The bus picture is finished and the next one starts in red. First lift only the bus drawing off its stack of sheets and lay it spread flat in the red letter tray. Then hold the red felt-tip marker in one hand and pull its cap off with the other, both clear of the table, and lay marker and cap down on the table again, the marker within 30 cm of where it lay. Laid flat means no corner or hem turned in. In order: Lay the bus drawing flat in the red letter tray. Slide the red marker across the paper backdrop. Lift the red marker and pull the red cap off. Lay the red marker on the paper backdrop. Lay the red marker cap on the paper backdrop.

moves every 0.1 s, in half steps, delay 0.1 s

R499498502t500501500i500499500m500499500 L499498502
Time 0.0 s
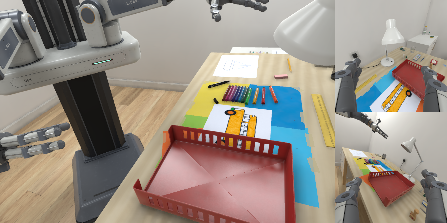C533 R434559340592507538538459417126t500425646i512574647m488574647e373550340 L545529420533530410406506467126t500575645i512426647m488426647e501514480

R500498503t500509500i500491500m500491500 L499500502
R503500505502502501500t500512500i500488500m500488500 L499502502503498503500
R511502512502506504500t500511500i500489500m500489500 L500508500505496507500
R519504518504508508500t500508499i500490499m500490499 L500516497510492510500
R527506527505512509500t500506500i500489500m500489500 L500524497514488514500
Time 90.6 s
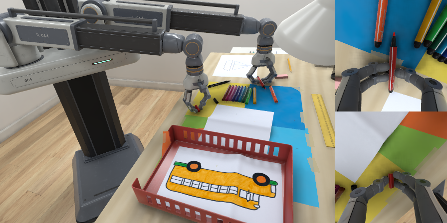C533 R512615434501600500404501471008t500487645i512512646m488512646e488549439 L589620479500600500400500505008t500514630i512489630m488489629e564553482

hold
hold
R500500500t500504498i500498499m500497499 Lt500498499i500502499m500502499
Rt500501500i500501500m500500501 L497498500t500500501i500501500m500501500
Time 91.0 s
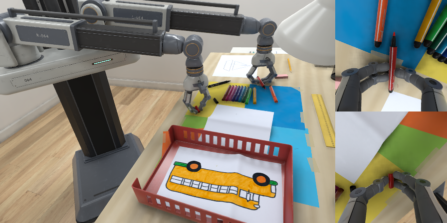C533 R512615434501600500404500471008t500487645i512512646m488512646e488550439 L589620479500600500400500505008t500514629i512489630m488489629e564553482

R500498500t500499500i500502500m500502500 Lt500502500i500499500m500499500
R497498500t500497500i500503500m500503500 Lt500503500i500497500m500497500
R497498500t500496500i500503500m500504500 Lt500504500i500496499m500496499
R497496500t500492500i500508500m500509500 L497494500t500509502i500491500m500492500
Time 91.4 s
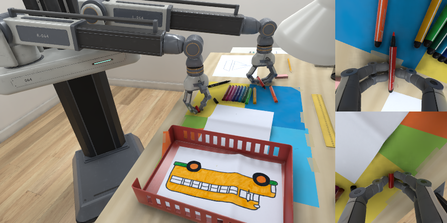C533 R512615434501600500404500471011t500485645i512514646m488513646e488550439 L589620479500600500400500505011t500515629i512488630m488488630e564553482

R497486500t500493500m500510500 L497486500t500510501m500492501
R498474499 L500474500t500509500
R500452500499500494500m500503500 L500452500501500496500t500502500
R503432500498500490500m500500501 L500430500499500492500t500499499
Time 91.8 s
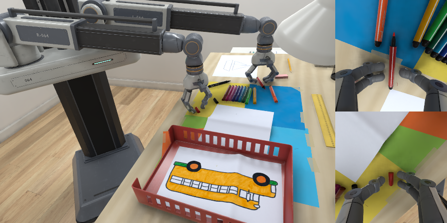C533 R512613434501600500404501471027t500478645i512521646m488522646e488548439 L589618479500600500400500505028t500525630i512480630m488480630e564552482

R503418500497500479500 L503416500498500480500t500497500i500499500m500499500
R506414499494500469500 L506412499495500468500
R507416498492500462500t500500501 L508414499495500462500
R510420498492500462500 L508418499495500462500
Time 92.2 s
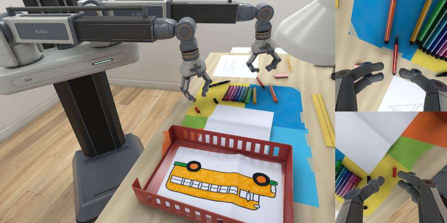C533 R514598434514599497405513471028t500477645i512522646m488523647e481536440 L590603479513599498401513505028t500524630i512478630m488478630e557539483

R508430499492500465500 L508428499495500465500
R507442498494500472500 L507440498496500471500
R504458498495500481500 L506456499497500479500
R501474498497500487500 L503474500499500486500
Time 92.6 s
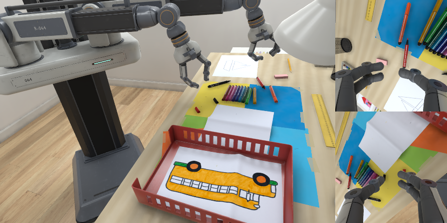C533 R516584433537593492411533470028t500477646i512522646m488522647e469527443 L593589479536593495407537504028t500523630i512478630m488478630e545530485

R500488500 L500486500
R500494500500500497500
hold
hold
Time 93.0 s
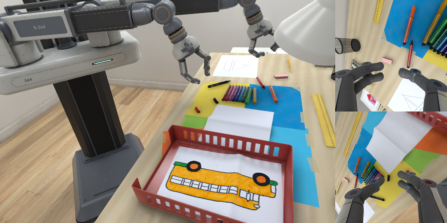C533 R517581433542590491413538469028t500477646i512522646m488522647e467526443 L594585479542591495409542504028t500523630i512478630m488478630e543529485

hold
hold
hold
hold
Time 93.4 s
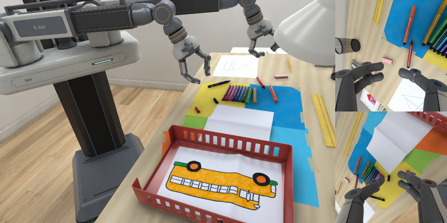C533 R517581433542590491413538469028t500477646i512522646m488522647e467526443 L594585479542591495409542504028t500523630i512478630m488478630e543529485

hold
hold
hold
hold
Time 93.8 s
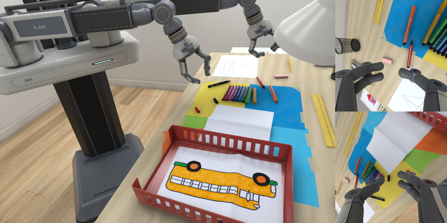C533 R517581433542590491413538469028t500477646i512522646m488522647e467526443 L594585479542591495409542504028t500523630i512478630m488478630e543529485

done
